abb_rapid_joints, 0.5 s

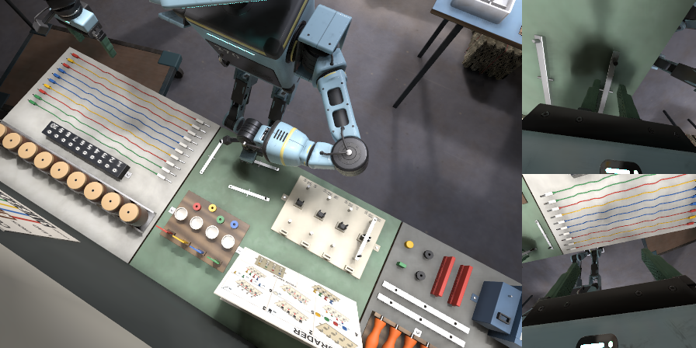R joints 144 67 -84 115 -62 115 -125, 362 -338 381, 0 0 -100, 0 -100 0, 110. L joints 110 45 -109 132 75 -76 8, 342 172 47, 0 0 -100, -99 -15 0, 31. Torso joints 442. Base. Camera 682 399 1107, -27 -15 -95, -48 88 0
T_ROB_R: MoveAbsJ [144.5,66.8,-84.2,114.9,-61.6,115.3,-124.7], vmax, fine, tool0;
T_ROB_R: g_MoveTo 110.0;
T_ROB_L: MoveAbsJ [110.1,45.1,-108.9,131.8,74.7,-76.1,7.6], vmax, fine, tool0;
T_ROB_L: g_MoveTo 31.1;
Set_torso [442.1];
Set_base [0.0,0.0,0.0];

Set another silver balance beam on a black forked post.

T_ROB_L: MoveAbsJ [106.2,44.4,-110.8,129.5,69.7,-73.9,7.0], vmax, fine, tool0;
